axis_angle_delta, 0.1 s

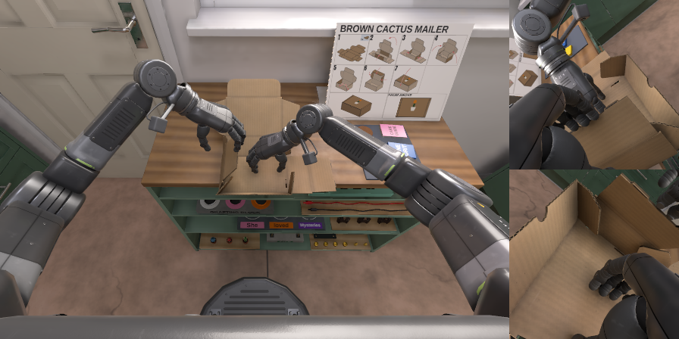R 472 -39 807, 0 0 -100, 1 100 0, 57, tips 16 11 124, 22 82 125, 4 83 125, -12 85 122, -27 84 111. L 459 85 928, 0 -3 -100, 0 100 -3, 60, tips 15 -9 125, 21 -84 125, 4 -84 125, -13 -85 122, -28 -87 109. Base. Head 0 55. Camera 72 1 1400, 56 0 -83, 0 -100 0

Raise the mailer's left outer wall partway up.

right position: -0.1 -0.3 -1.3; rotation: -0.25 0.94 -0.22 0.2; gripper: 5.8; thumb: 0.0 -0.1 0.0; index: 0.0 0.1 0.0; middle: 0.0 0.1 0.0; ring: 0.0 0.0 0.0; little: -0.1 0.3 -0.1
left position: -0.4 -0.4 1.6; rotation: 0.48 0.21 0.85 6.2; gripper: 6.1; thumb: 0.0 0.0 0.0; index: 0.0 -0.1 0.1; middle: 0.0 -0.1 0.0; ring: 0.0 0.0 0.0; little: 0.0 0.0 0.0
base: 0.0 0.0 0.0
